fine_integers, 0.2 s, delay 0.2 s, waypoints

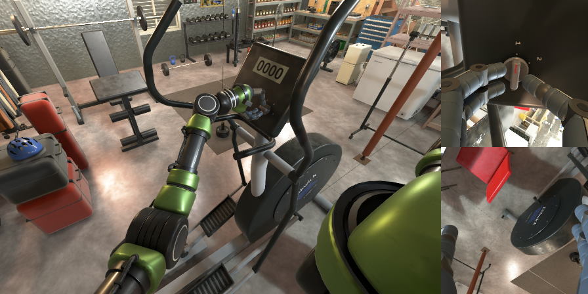R 97 -877 1580, 1 -6 -100, 62 78 -4, 126, tips 0 -75 146, 12 74 147, -12 74 147. L 591 -478 1430, 9 -83 -56, 4 -55 83, 17, tips 0 17 143, 12 -17 145, -12 -17 145. Camera 107 -47 1798, 66 -36 -66, -49 -87 0
9684,-87726,157954,10221,29414,-843,12610,0,-7483,14560,1151,7361,14675,-1152,7361,14675,59077,-47783,143030,21585,934,696,1746,0,1718,14345,1152,-1738,14530,-1151,-1738,14530

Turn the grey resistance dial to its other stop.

9642,-87696,157968,10218,29402,-851,12610,0,-7483,14560,1152,7360,14675,-1152,7360,14675,59209,-48518,142600,21578,950,726,2737,0,2298,14546,1152,-2185,14630,-1151,-2185,14630
